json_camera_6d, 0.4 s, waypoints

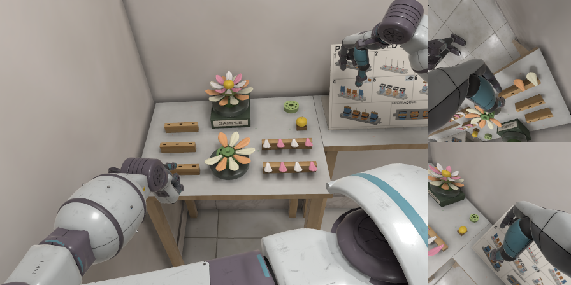R 430 -219 1080, 11 68 72, -25 -68 69, 46, tips 22 12 153, 22 103 155, 8 54 93. L -124 93 1073, 19 -41 89, -21 -90 -37, 5, tips 21 -40 153, 24 -76 155, 8 -54 93. Base. Camera 928, -11 -68 -72
{"right": {"position": [0.430, -0.219, 1.080], "rotation": [-0.962, 0.255, -0.098, -0.251, -0.684, 0.685], "gripper": 0.046, "thumb": [0.022, 0.012, 0.153], "index": [0.022, 0.103, 0.155], "middle": [0.008, 0.054, 0.093]}, "left": {"position": [-0.124, 0.093, 1.073], "rotation": [-0.958, 0.120, 0.262, -0.215, -0.903, -0.371], "gripper": 0.005, "thumb": [0.021, -0.040, 0.153], "index": [0.024, -0.076, 0.155], "middle": [0.008, -0.054, 0.093]}, "base": [0.000, 0.000, 0.000]}

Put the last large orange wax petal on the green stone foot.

{"right": {"position": [0.429, -0.219, 1.081], "rotation": [-0.962, 0.256, -0.097, -0.251, -0.683, 0.685], "gripper": 0.046, "thumb": [0.022, 0.013, 0.153], "index": [0.022, 0.104, 0.155], "middle": [0.008, 0.054, 0.093]}, "left": {"position": [-0.166, 0.125, 1.088], "rotation": [-0.959, 0.252, 0.129, -0.283, -0.858, -0.429], "gripper": 0.005, "thumb": [0.021, -0.040, 0.153], "index": [0.023, -0.076, 0.155], "middle": [0.008, -0.055, 0.093]}, "base": [0.000, 0.000, 0.000]}
